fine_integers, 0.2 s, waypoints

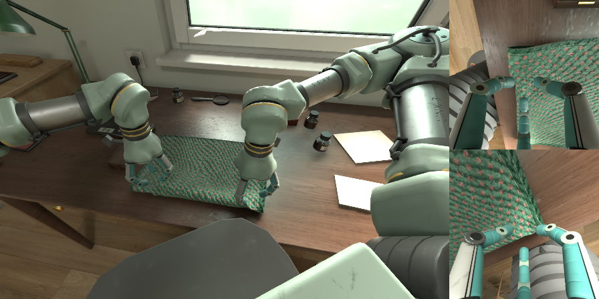R 318 -199 817, -7 4 -100, -100 4 7, 45, tips 0 -30 146, 26 16 147, -27 15 147. L 468 31 816, -7 4 -100, 100 -4 -7, 38, tips 0 27 145, 22 -13 145, -25 -15 145. Base. Head -23 46. Camera 101 -33 1252, 64 -27 -72, -39 -92 0
31820,-19852,81678,21620,-22458,-1218,4492,0,-3001,14636,2630,1552,14656,-2674,1533,14663,46849,3147,81567,-22130,-21177,294,3831,0,2680,14548,2238,-1280,14514,-2488,-1467,14543,0,0,0,-3972,8009

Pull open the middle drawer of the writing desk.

32665,-20299,87147,21733,-22590,-135,4497,0,-3012,14635,2623,1578,14646,-2636,1522,14653,47642,2592,87091,-22586,-21614,7,4408,0,2946,14667,2561,-1446,14664,-2710,-1583,14655,-3,-1,-1,-3970,8010
